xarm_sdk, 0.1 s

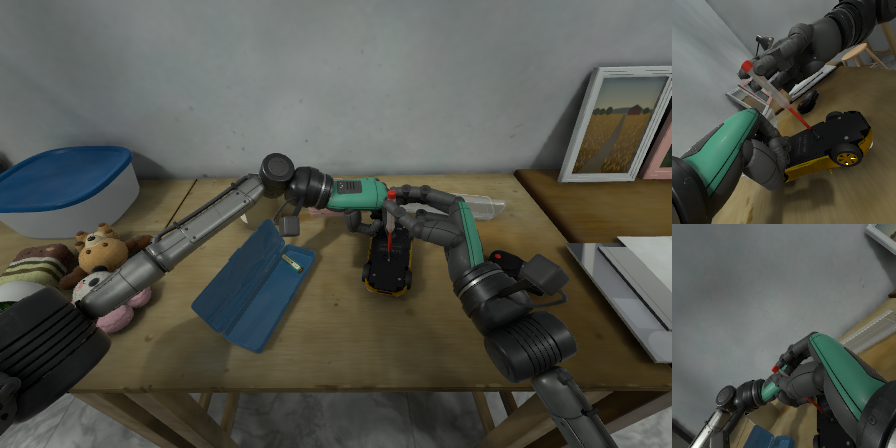R 556 -44 162, 46 89 2, 86 -46 22, 5, tips 18 39 124, 22 61 127, 4 57 125, -11 43 56, -22 42 51. L 613 -47 51, 8 -48 -87, -8 87 -49, 0, tips 21 -44 81, 17 -50 125, 6 -43 74, -10 -40 66, -23 -39 60. Base. Head 5 25. Camera 220 8 420, 74 7 -66, 8 -100 -2
right.set_servo_cartesian([556.1, -44.2, 161.5, 84.5, -77.4, 157.7])
right.set_gripper_position(48)
right.move_thumb(17.8, 38.9, 124.1)
right.move_index(22.0, 61.3, 126.8)
right.move_middle(3.8, 57.3, 124.9)
right.move_ring(-10.5, 42.6, 56.1)
right.move_little(-22.0, 41.8, 50.9)
left.set_servo_cartesian([612.8, -47.2, 50.5, -150.9, 1.6, -174.0])
left.set_gripper_position(0)
left.move_thumb(21.4, -43.8, 80.6)
left.move_index(16.7, -50.4, 125.2)
left.move_middle(6.1, -43.4, 74.4)
left.move_ring(-10.2, -40.4, 66.4)
left.move_little(-22.5, -38.9, 59.5)
base.move(0.0, 0.0, 0.0)
head.move(4.6, 24.6)

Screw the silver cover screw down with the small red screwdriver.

right.set_servo_cartesian([557.2, -45.0, 160.1, 84.5, -77.4, 158.2])
right.set_gripper_position(0)
right.move_thumb(18.6, 61.4, 114.2)
right.move_index(20.9, 49.1, 122.9)
right.move_middle(4.6, 46.1, 119.1)
right.move_ring(-10.8, 42.8, 56.1)
right.move_little(-21.6, 41.8, 50.8)
left.set_servo_cartesian([613.1, -47.9, 41.1, -151.5, 1.3, -174.1])
left.move_thumb(21.4, -43.9, 80.7)
left.move_index(16.7, -53.8, 125.3)
left.move_middle(6.1, -43.2, 74.4)
left.move_ring(-10.2, -40.5, 66.4)
left.move_little(-22.3, -38.5, 59.9)
base.move(0.0, 0.1, 0.0)
head.move(4.5, 24.6)
